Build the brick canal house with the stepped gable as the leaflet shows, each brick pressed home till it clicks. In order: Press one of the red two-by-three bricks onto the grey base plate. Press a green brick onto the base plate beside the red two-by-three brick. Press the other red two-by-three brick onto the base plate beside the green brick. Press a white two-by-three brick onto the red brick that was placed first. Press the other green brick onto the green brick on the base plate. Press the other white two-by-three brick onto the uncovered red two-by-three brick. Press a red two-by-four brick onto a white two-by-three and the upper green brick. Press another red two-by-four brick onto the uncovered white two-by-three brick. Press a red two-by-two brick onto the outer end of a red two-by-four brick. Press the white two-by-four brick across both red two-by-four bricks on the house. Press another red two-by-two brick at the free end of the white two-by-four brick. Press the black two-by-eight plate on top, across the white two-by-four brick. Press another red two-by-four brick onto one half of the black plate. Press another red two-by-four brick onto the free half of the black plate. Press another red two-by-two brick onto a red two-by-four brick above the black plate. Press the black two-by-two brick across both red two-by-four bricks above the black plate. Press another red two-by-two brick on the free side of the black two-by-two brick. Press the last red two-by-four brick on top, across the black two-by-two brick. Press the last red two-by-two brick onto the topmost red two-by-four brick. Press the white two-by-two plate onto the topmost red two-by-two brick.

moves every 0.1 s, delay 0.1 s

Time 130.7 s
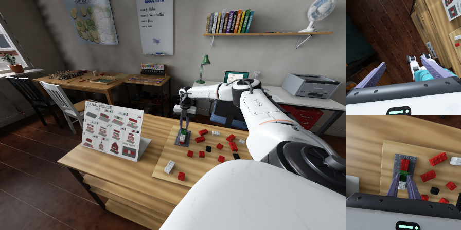C533 R518626401500600500597500476024e564536346 L403525227500600500565500576128e420478157 E451533

R500503500500500500500
R500500500
hold
hold
R500501499
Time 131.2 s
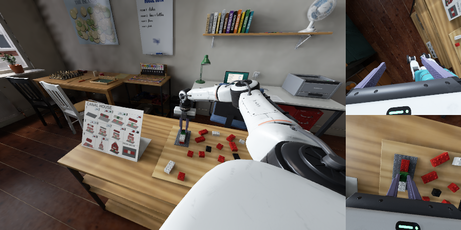C533 R518628401500600500597500476024e563537346 L403525227500600500565500576128e420478157 E451533

R500503498
R500504498
R500504498
R500503499
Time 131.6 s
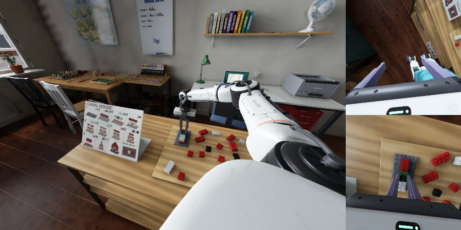C533 R518629401500600500597500476024e563537346 L403525227500600500565500576128e420478157 E451533

R500502499
R500503500
R500505500
R499508500
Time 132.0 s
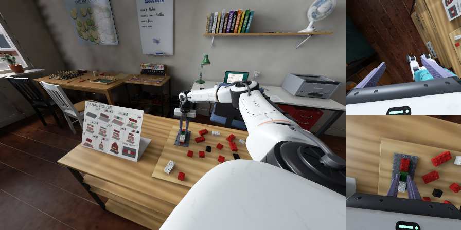C533 R518631401500600500597500476024e563538346 L403525227500600500565500576128e420478157 E451533

R500511500
R500512500
hold
R500509500
R500506500
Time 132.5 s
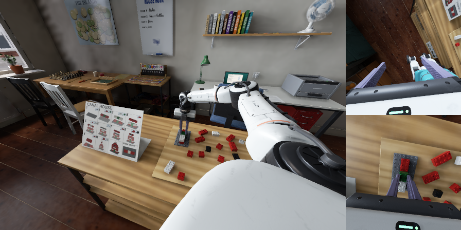C533 R518631401500600500597501476024e563538347 L403526227500600501565499576128e420478158 E451533

hold
hold
hold
R499503500
R499501500
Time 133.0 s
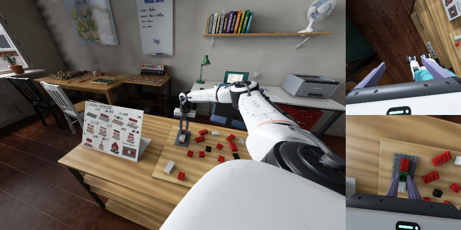C533 R518631401500600500597500476024e563538347 L403525227500600501565499576128e420478157 E451533

hold
R499500500
R499500501
hold
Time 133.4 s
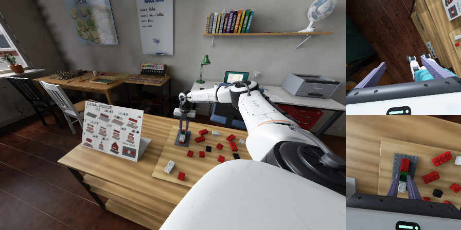C533 R518631401500600500597500476024e563538346 L403525227500600500565500576128e420478157 E451533

hold
R500500500
hold
R500500499
hold
R501501500
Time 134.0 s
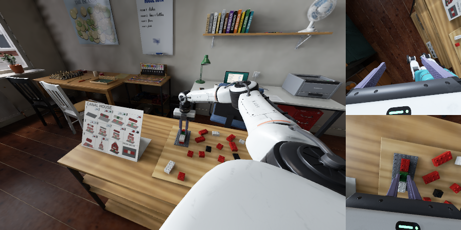C533 R517631401500600500597500476024e563538346 L403525227500600500565500576128e420478157 E451533

R501504500
R500507500
R500509500
R500511500
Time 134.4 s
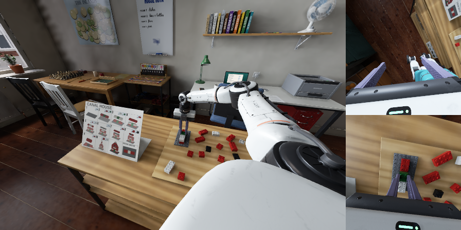C533 R517632401500600500597500476024e563538347 L403525227500600501565499576128e420478157 E451533

R501509500
hold
R501506500
R501503500
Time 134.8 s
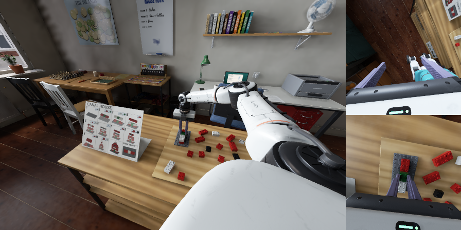C533 R517632401500600500597500476024e562539347 L403526227500600501565499576128e420478157 E451533

R501502500
hold
hold
R500502500500500500516
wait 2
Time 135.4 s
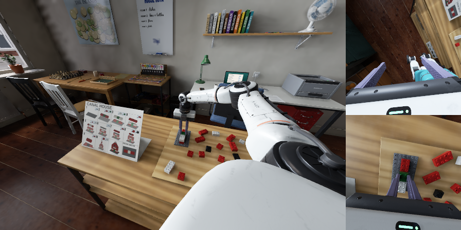C533 R517632401500600500597500476024e563538346 L403525227500600500565500576128e420478157 E451533

hold
hold
hold
R501495500500502500500
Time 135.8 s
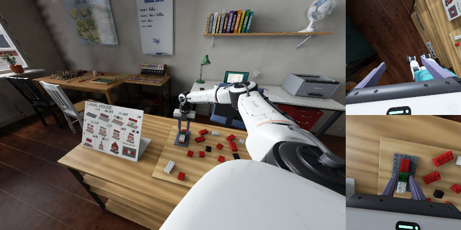C533 R517632401500600500597500476040e563538346 L403525227500600500565500576128e420478157 E451533

R501487501500505500500
R507482501500510500488
R517482502500515500500
R525486503500518500500
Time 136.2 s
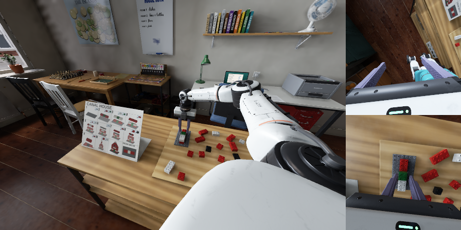C533 R520626401500600500594500466040e567537345 L403525227500600500565500576128e420478157 E451533

R529492504500519500500
R531497504499519500500
R532499505500519500500
R532501505500519500500
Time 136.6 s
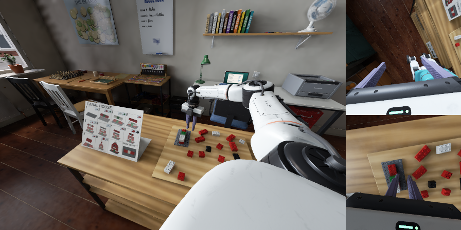C533 R533623403500600500580500440028e575537342 L403525227500600500565500576128e420478157 E451533

R532503504500519500500
R532504504500519500500
R532505504500519500500
R532505504500519500500
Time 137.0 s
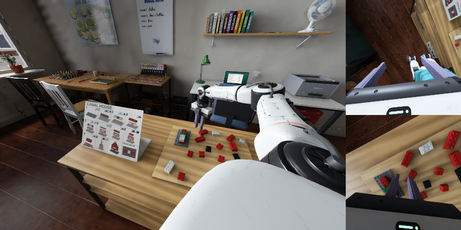C533 R547624405500600500560500420028e580538339 L403525227500600500565500576128e420478157 E451533

R532506504500519499500
R532507505500519499500
R531508504500519500500
R531508504500519500500
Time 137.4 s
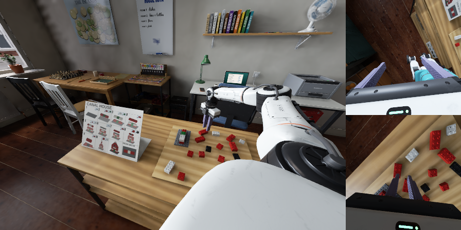C533 R561627407500600500534500406028e583539338 L403525227500600500565500576128e420478157 E451533

R531509504500519500500
R528509504500519500500
R525509504500519499500
R518508503500519499500
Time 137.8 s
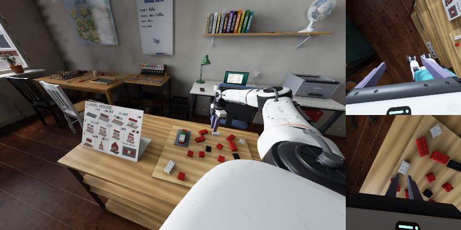C533 R572631408499600500509500400028e583540337 L403525227500600500565500576128e420478157 E451533

R512507502501519500500
R506505501501515500500
R503502500500507500500
hold
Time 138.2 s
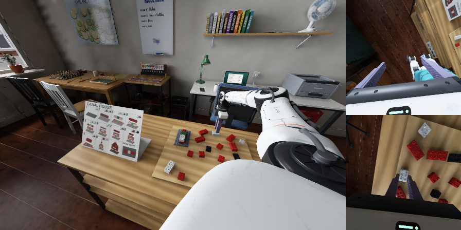C533 R578634409500600500482500402028e583541338 L403525227500600500565500576128e420478157 E451533

hold
hold
R499505500
R498509499
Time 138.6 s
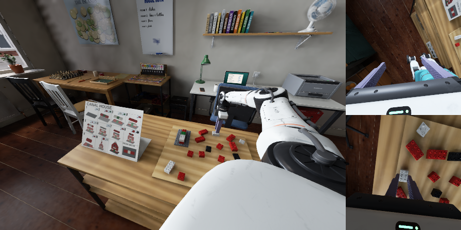C533 R578634409500600500481500402028e582541338 L403525227500600500565500576128e420478157 E451533

R499511499
R499510500
R500506500
R500502500
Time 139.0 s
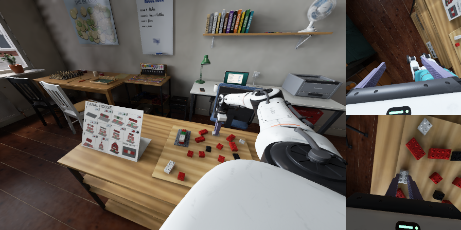C533 R578638409500600500481500402028e581542339 L403525227500600500565500576128e420478157 E451533

hold
R500502500500500500471
hold
hold
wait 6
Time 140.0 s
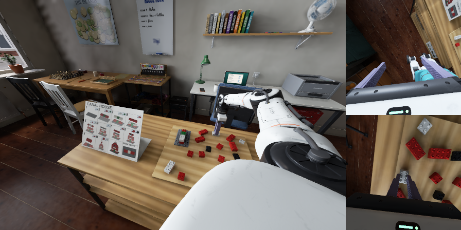C533 R578638409500600500481500402024e580542339 L403525227500600500565499576128e420478157 E451533

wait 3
R500495500
R499487500500499500500
R495481500500495500500
R489480500500490500500
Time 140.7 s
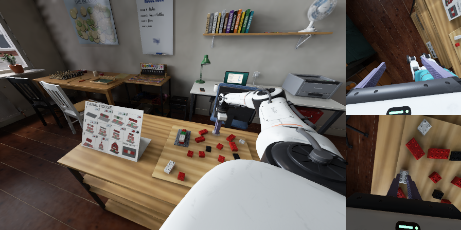C533 R577634409500600500482500402024e583541338 L403525227500600500565500576128e420478157 E451533

R481483501500486500500
R476487501500483500500
R474489501500481500500
R474490501500481500500
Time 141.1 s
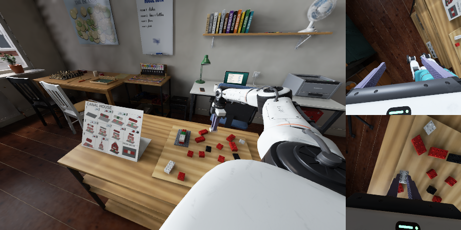C533 R569628409500600501505501400024e583540338 L403525227500600500565500576128e420478157 E451533

R473491501499481500500
R473491501499481500500e490495507
R473492501500481500500e491495506
R474492501500481500500e491496505
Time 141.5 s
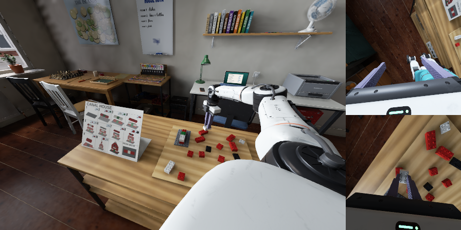C533 R557624409500600500533500406024e579538340 L403526227500600500565500576128e420478157 E451533

R473493501500482500500e488497505
R473493502500482500500e487497505
R473494502500481500500e486498505
R473494501500481500500e485496506
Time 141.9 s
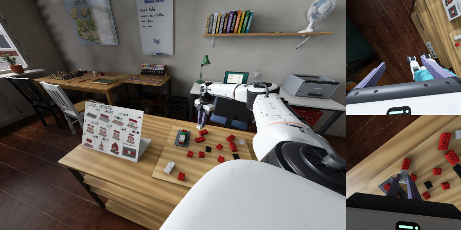C533 R545621410500600500559500419024e573537343 L403526227500600500565500576128e420479157 E451533

R473495501500482500500
R472496501500482501500
R472499501500481501500
R472500501500481500500
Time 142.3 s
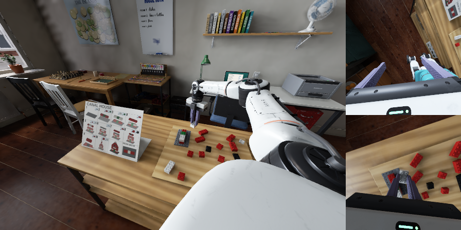C533 R533618411500600500579500439024e566536345 L403525227500600500565500576128e420478157 E451533

R473503501500481500500
R475507501500482500500
R482512501500482500500
R489515501501483500500
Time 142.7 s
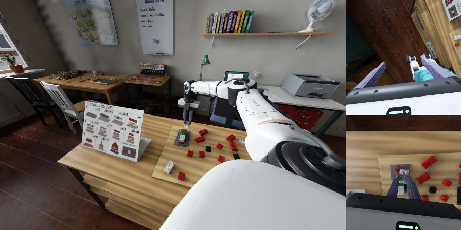C533 R523620411500600500592500460024e559536347 L403525227500600500565500576128e420478157 E451533

R495518501501489500500
R499518500
R500512500
R500504500
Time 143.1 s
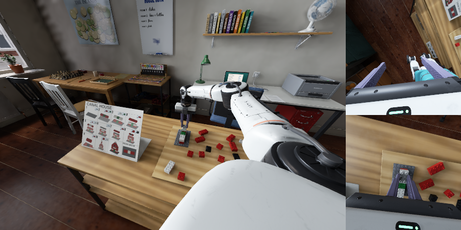C533 R520628411500600500597500476024e556540348 L403525227500600500565500576128e420478157 E451533

hold
hold
R500501498
R499503496500499500500
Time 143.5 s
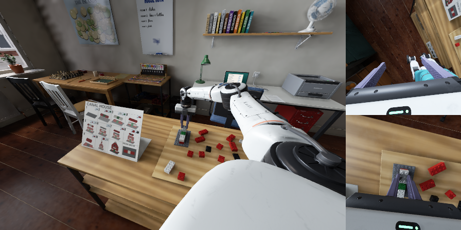C533 R520628411500600501597500476024e556540348 L403525227500600500565500576128e420478157 E451533

R499504497
R500504499
R500503500
R500503500
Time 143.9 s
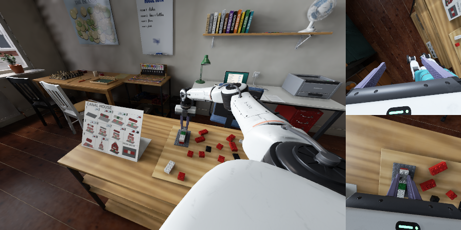C533 R520630410500600501597500477024e556540348 L403525227500600500565500576128e420478157 E451533

R500503500
R500504500
R500506500
R500508500
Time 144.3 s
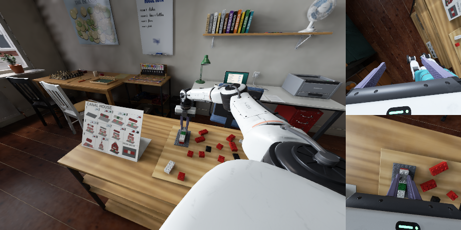C533 R520631410500600501597500477024e556541348 L403525227500600501565499576128e420478157 E451533

R500511500
R500513500
R500512500
R500510500
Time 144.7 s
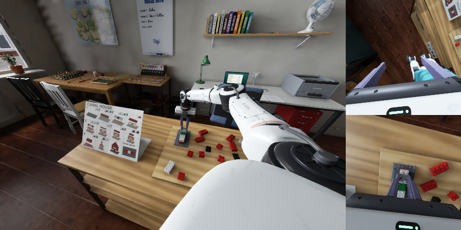C533 R520632411500600501597500477024e555542349 L403526227500600501565499576128e420478158 E451533

R500506500
R500503500
R500502500
hold
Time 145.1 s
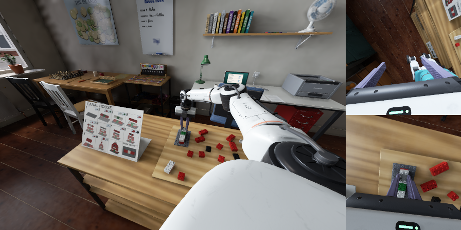C533 R520632410500600501597500477024e556541348 L403525227500600500565500576128e420478157 E451533

hold
R500502500500500500517
hold
hold
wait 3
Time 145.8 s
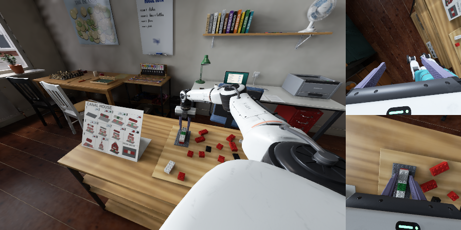C533 R520632410500600500597500477041e556541348 L403525227500600500565500576128e420478157 E451533

R500492500
R500478500
R510474496500499500488
R528481488
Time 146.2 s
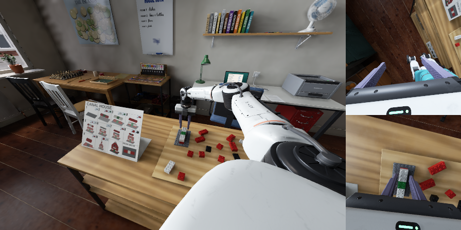C533 R521625409500600501597500477041e560538347 L403525227500600500565500576128e420478157 E451533

R545492482499498500500
R551500479499498500500
R551505479499498500500
R551506479500497500500
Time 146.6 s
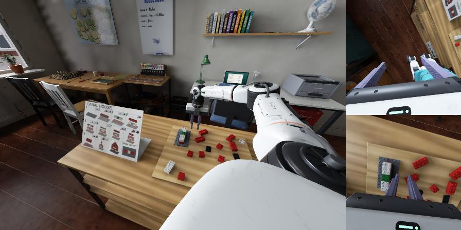C533 R542624401500600500598500480029e581538339 L403525227500600500565500576128e420478157 E451533

R551506479
R551507479499498500500
R551507479499498500500e531507471
R551508479499498500500e530509469
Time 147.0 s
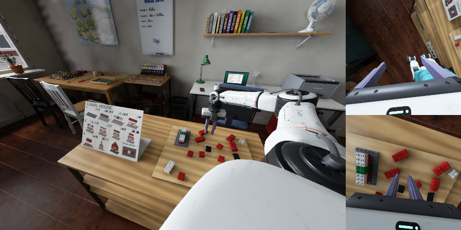C533 R562626393500600501599500483029e594540330 L403525227500600500565500576128e420478157 E451533

R551509478499498500500e527510468
R552509479500497499500
R548509481
R542509483500498500500
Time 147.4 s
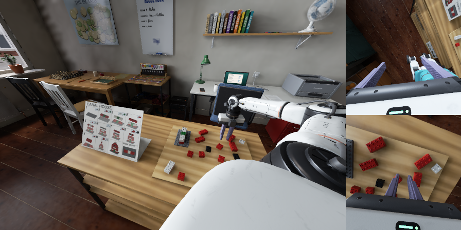C533 R584630384500600501599500487029e606544316 L403526227500600500565500576128e420478157 E451533

R532509487499498500500
R521508491499498500500
R512506495500498500500
hold
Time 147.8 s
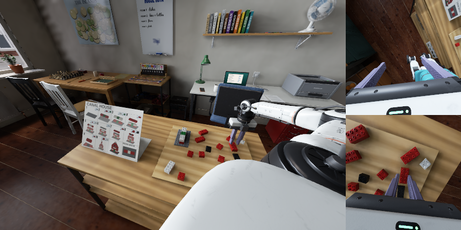C533 R596634379500600500599500490029e611544309 L403526227500600500565500576128e420478157 E451533

hold
hold
hold
hold
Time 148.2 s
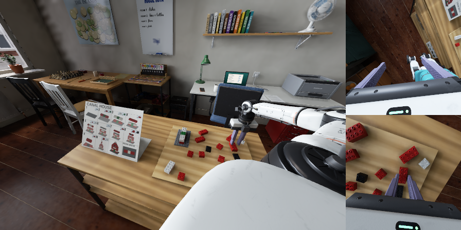C533 R597634379500600500600500490029e611544308 L403526227500600500565500576128e420478157 E451533

R499500501
hold
hold
hold
R499504499
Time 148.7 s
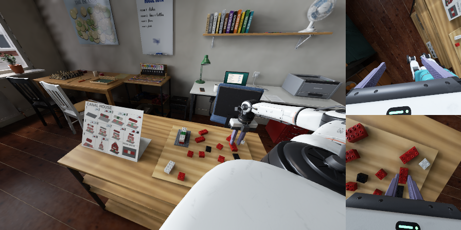C533 R597634379500600500600500490029e611544308 L403526227500600500565500576128e420478157 E451533

R499509499e499504502
R499511500e498506503
R500510500
hold
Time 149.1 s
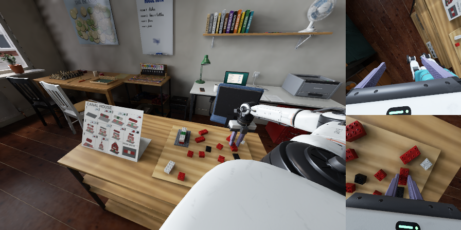C533 R596638379500600500600500490029e610546309 L403526227500600500565500576128e420479157 E451533

hold
R500502500500501499471
hold
R500502500500500500500
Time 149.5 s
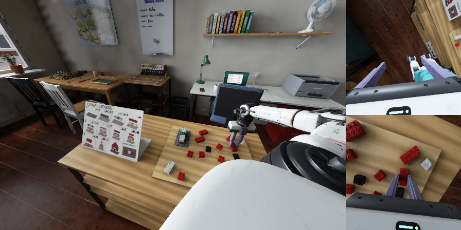C533 R596638379500600500599500490028e610546309 L403526227500600500565500576128e420478157 E451533

hold
hold
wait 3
R500490499
R497478500
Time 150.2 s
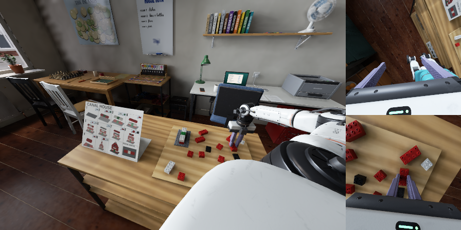C533 R596638379500600500599500490024e610546309 L403526227500600500565499576128e420478157 E451533

R480476504500501500500
R462482507499502500500
R453487509499502500500e489499519
R451489509500502500500
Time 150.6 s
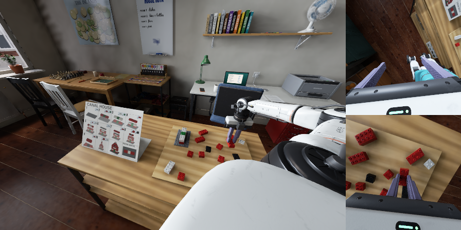C533 R585629381500600500599500488024e608544313 L403526227500600500565500576128e420479157 E451533

R452490509500502500500
R452491508500502501500
R452491509500502501500
R452491509500502501500
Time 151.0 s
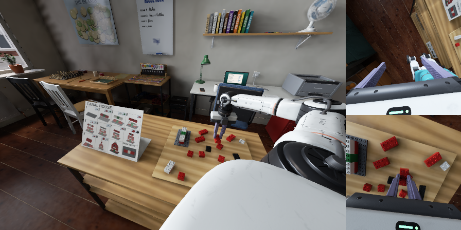C533 R567625384500600500599500485024e603542320 L403525227500600500565500576128e420478157 E451533

R452492509500503500500
R452493508
R452493508500502500500
R452493509501502501500
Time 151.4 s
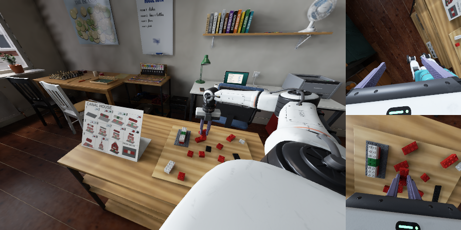C533 R546621388500600500598500482024e592539331 L403525227500600500565500576128e420478157 E451533

R452494509501502501500e467493522
R453495509500502500500e464491521 Le499498499
R459498508500502500500
R467502507501502500500
